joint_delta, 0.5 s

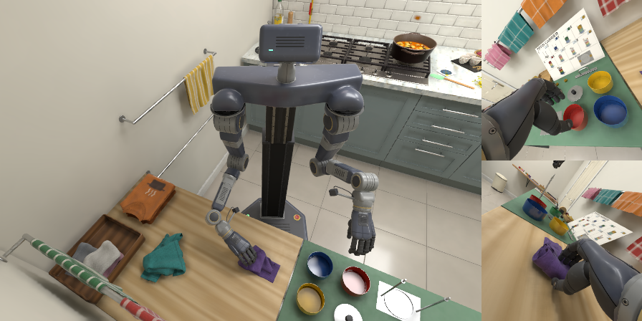R joints 13 -5 5 80 66 -66 -95, 422 -131 807, 26 33 -91, 56 72 42, 39, tips 15 20 124, 21 74 126, 4 73 126, -12 75 121, -28 76 109. L joints 19 -1 1 125 18 -79 -20, 429 253 1002, 18 -2 -98, -98 8 -18, 47, tips 15 -16 125, 21 -78 125, 4 -78 125, -13 -78 122, -28 -80 109. Torso joints 682. Base. Camera 819 -77 1899, -66 -9 -75, -7 100 -6

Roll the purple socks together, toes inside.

R497503496496501507501482t500507500i500487499m500489499r500492500l500490500 L500500500500500500500499t500501500i500500500m500500500r500501499l499501500 B500500500
